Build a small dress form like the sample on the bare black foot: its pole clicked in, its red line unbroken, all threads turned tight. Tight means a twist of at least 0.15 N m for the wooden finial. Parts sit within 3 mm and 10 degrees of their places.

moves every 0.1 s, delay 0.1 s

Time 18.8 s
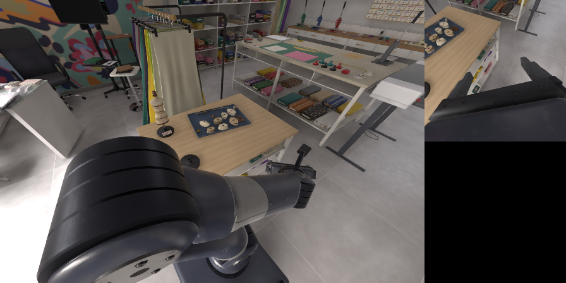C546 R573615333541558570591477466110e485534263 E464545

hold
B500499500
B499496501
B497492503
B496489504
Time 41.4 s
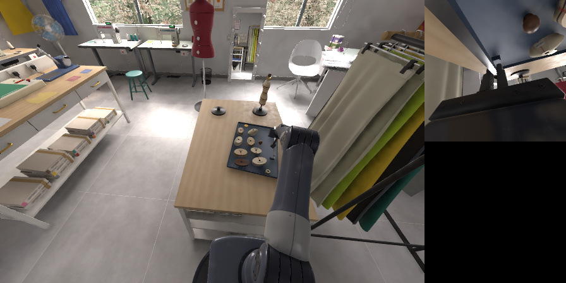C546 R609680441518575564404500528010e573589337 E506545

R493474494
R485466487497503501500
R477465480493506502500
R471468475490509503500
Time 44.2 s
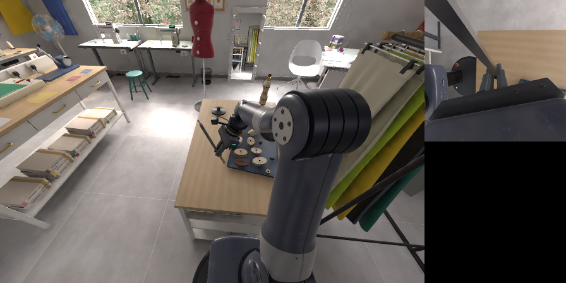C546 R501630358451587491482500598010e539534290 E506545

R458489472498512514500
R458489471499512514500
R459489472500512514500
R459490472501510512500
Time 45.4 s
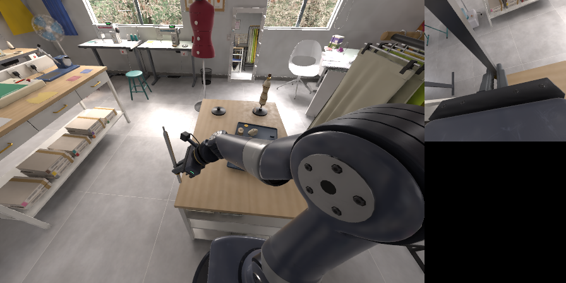C546 R465622333426567507509500600010e536529270 E506545

hold
R501500500
hold
R501500500
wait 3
B499503497
B497508493
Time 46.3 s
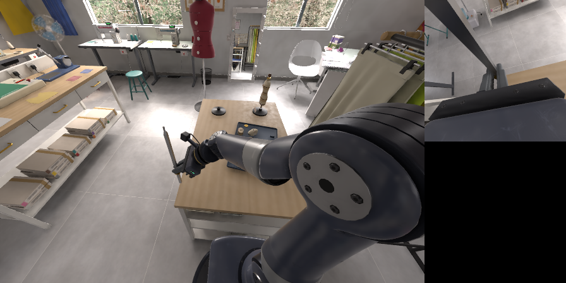C546 R465623333426567507509500600010e536529270 E506545

B495514488
B494521483
B492526478
B490531472
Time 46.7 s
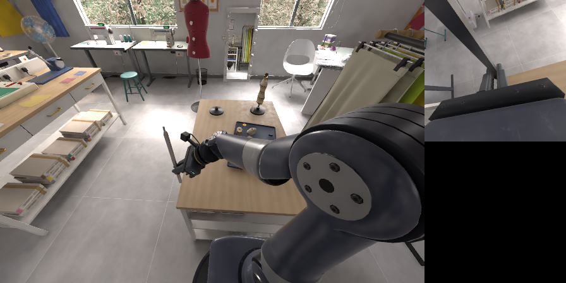C546 R465623333426567507509500600010e536529270 E506545

B489537468
B487542464
B486547460
B485550457
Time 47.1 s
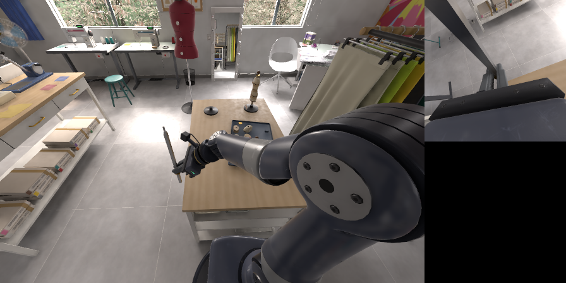C546 R465623333426567507509500600010e538529271 E506545

B484555452
B483559449
B482562447
B482563446
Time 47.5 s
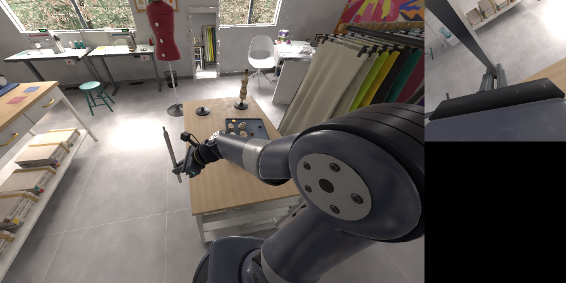C546 R465623333426567507509500600010e536529271 E506545

B482566443
B481567442
B480569441
B481569441
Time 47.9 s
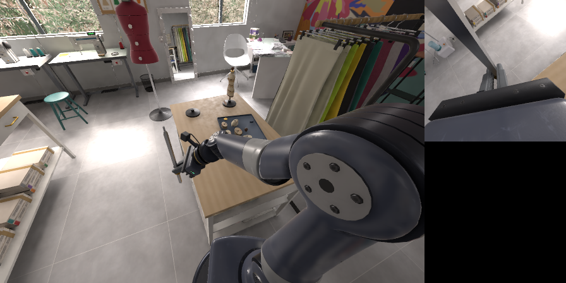C546 R465623333426567507509500600010e539529272 E506545

B481570440
B481568441
B481568441
B481566443
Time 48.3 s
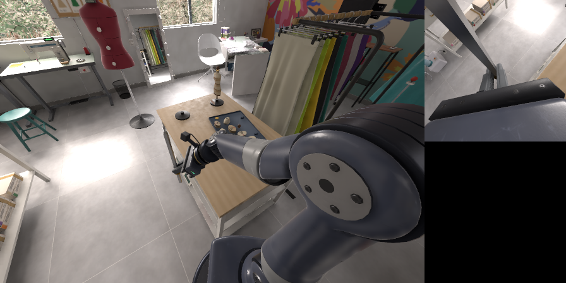C546 R465623333426567507509500600010e536529271 E506545

B481565445
B482562447
B484559450
B485555453
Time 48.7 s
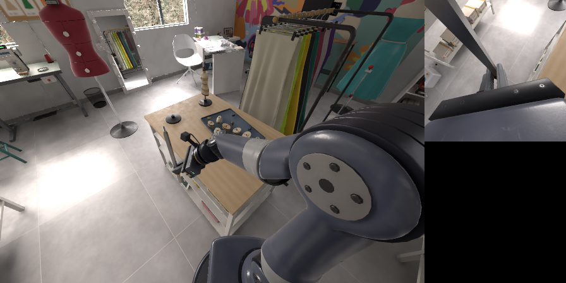C546 R465623333426567507509500600010e536529271 E506545

B485551456
B486547459
B487542463
B488537468
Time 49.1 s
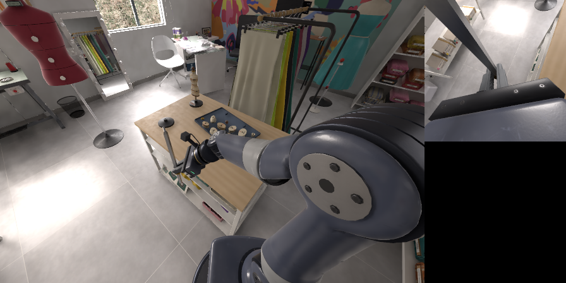C546 R465623333426567507509500600010e538529271 E506545

B490531473
B492526477
B494521482
B495515487
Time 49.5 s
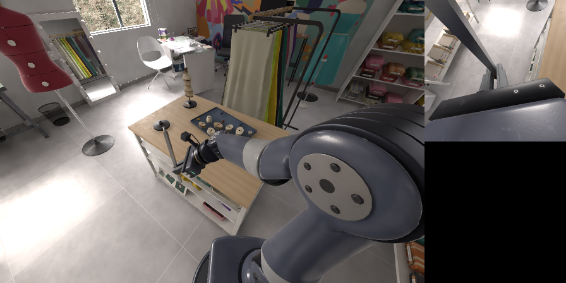C546 R465623333426567507509500600010e537529271 E506545

B497509492
hold
B501504498
B503511494
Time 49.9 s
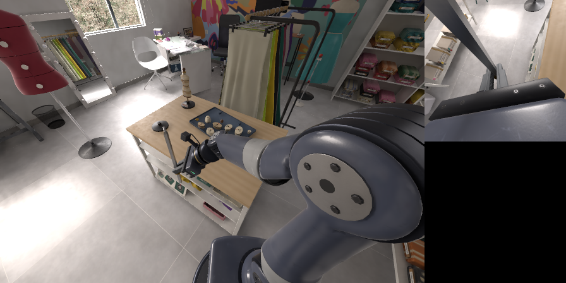C546 R465622333426567507509500600010e536529271 E506545

B504519490
B506526486
B508533483
B510539479
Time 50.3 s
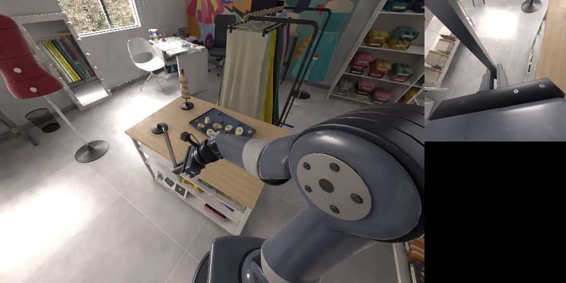C546 R465622333426567507509500600010e536529271 E506545

B511545476
B513551472
B514555470
B515559468
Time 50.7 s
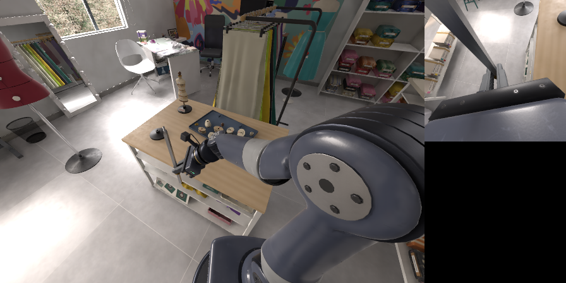C546 R465623333426567507509500600010e536529271 E506545

B516562466
B517565464
B518567464
B518568464
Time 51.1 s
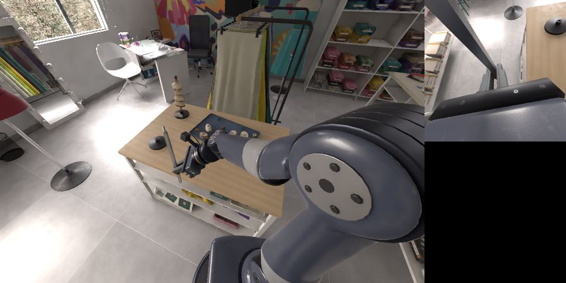C546 R465622333426567507509500600010e539529269 E506545

B518569463
B517567463
B517566464
B517565465
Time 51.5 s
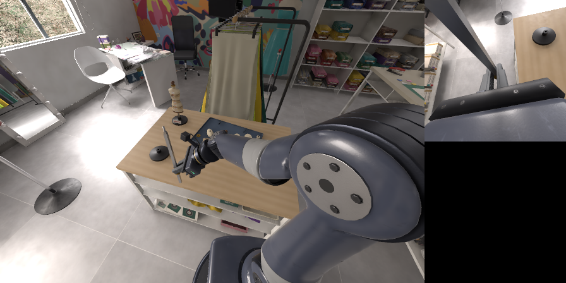C546 R465623333426567507509500600010e536529271 E506545

B516561467
B515556469
B513553471
B512548474
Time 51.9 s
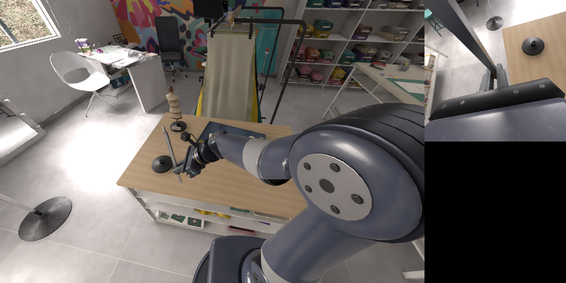C546 R465623333426567507509500600010e537529270 E506545

B510542477
B509535481
B507529485
B505523488
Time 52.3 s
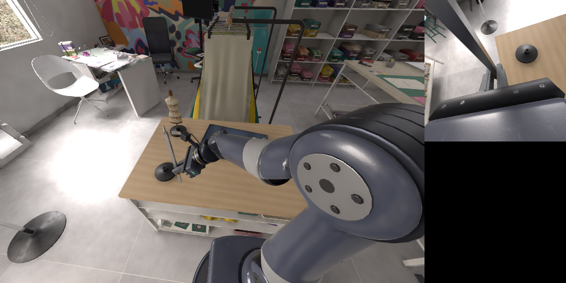C546 R465623333426567507509500600010e538529270 E506545

B503515492
B502507496
hold
hold
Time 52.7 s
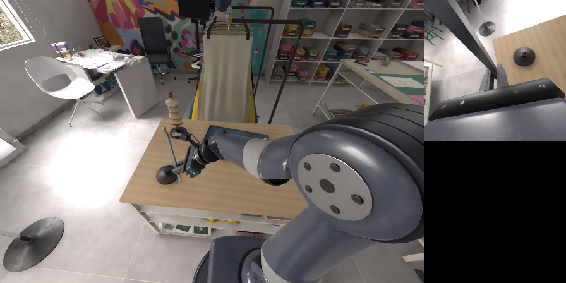C546 R465623333426567507509500600010e536529270 E506545

hold
hold
hold
R500501501
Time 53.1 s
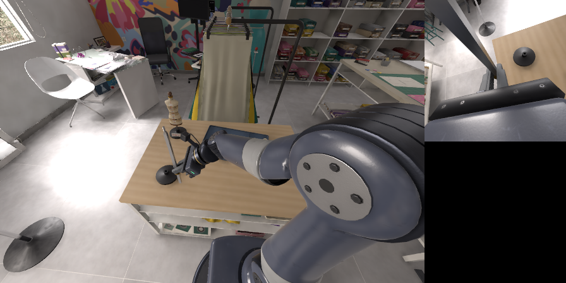C546 R465623333426567507509500600010e536529271 E506545

R494507506
R486515513
R479524520
R474529525
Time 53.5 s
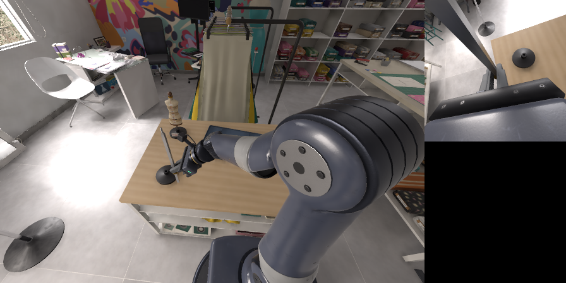C546 R459629338426567506509500600010e531532280 E506545

R472531527
R471532528
R471532527501499500500
R472531527
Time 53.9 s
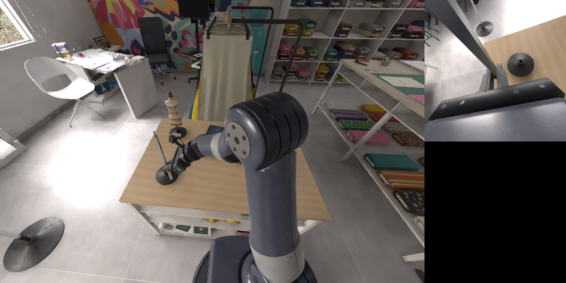C546 R444646352426567506508500600010e518542298 E506545

R472531526
R474529525500500501500
R480522520
R487514514
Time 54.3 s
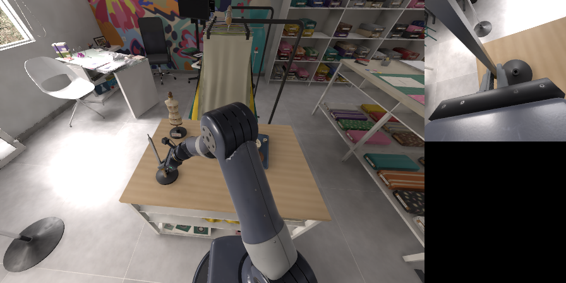C546 R434657361426567505507501600010e509554310 E506545

R493507507
R498502502
hold
hold
hold
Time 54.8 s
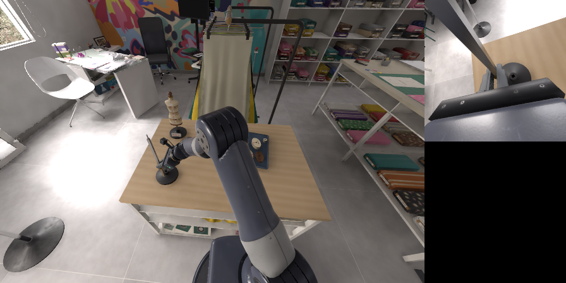C546 R432659363426567505508500600010e507557312 E506545

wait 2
R500498504500496500500
R500497509500491500500
R500498513500487501500
R500499515500486501500
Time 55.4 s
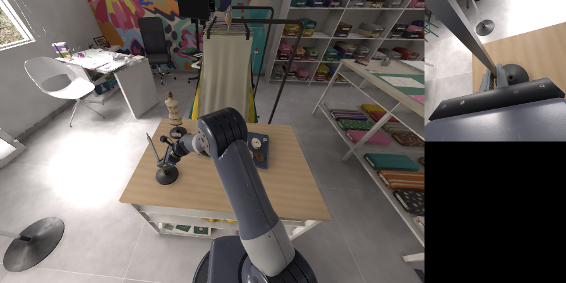C546 R432658366425567496495500600010e507560316 E506545

R500503516500490500500
R500508515500495500500
R501509509
R501507503
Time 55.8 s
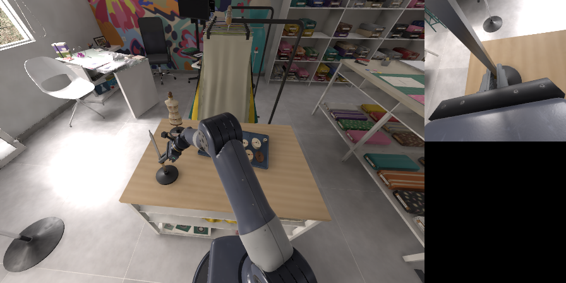C546 R432662373426567489486501599010e507568322 E506545

R501506499
R500506498
R501504499
R501501499
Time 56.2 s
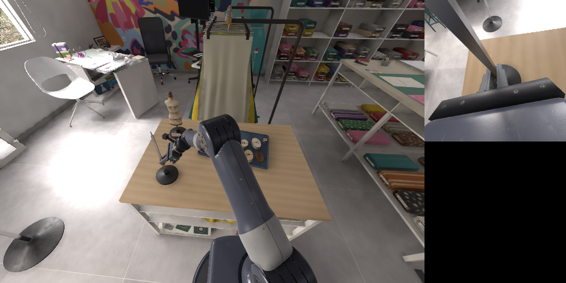C546 R432665373426567489486500599010e506570323 E506545

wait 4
R501498499
hold
hold
hold
R501504499
R501509499
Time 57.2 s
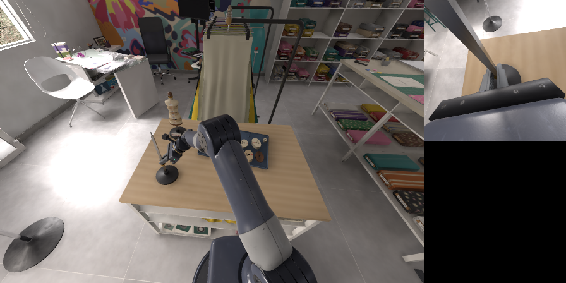C546 R432665373426567489486500599010e506570323 E506545

R501510499
R500508499
R500508499
R499506499
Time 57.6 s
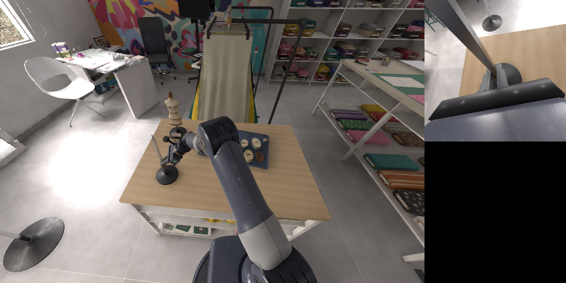C546 R432670373426567489486500599010e505573325 E506545

R499504499
hold
hold
R499506498
R498509498
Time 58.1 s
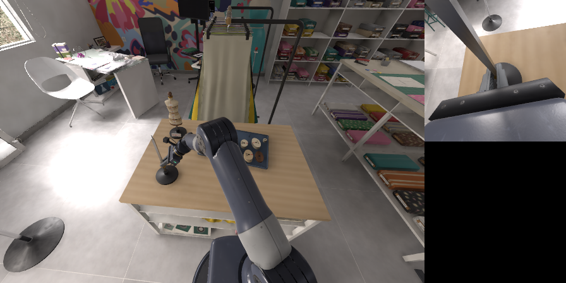C546 R431670373426566489486500599010e505573325 E506545

R497512498
R497512498
R497512499
hold
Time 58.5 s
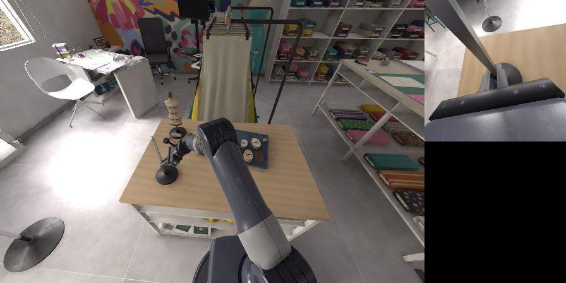C545 R431671373425566489486500599010e504574326 E506545

R498508499
R500504499
R501500499
R502496499
R502494499
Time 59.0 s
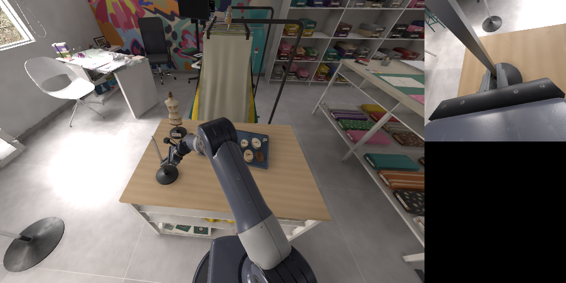C546 R431670373425566489486500599010e505573325 E506545

R502493499
hold
hold
hold
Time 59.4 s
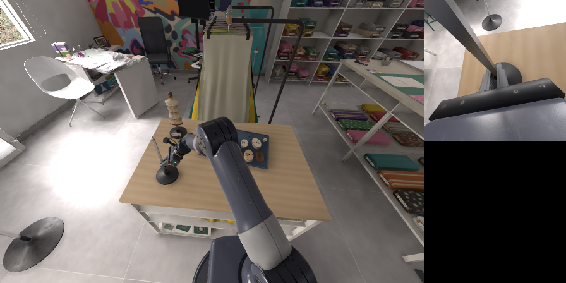C546 R432670372427567489486500599010e505572324 E506545

hold
hold
hold
hold
R502497500
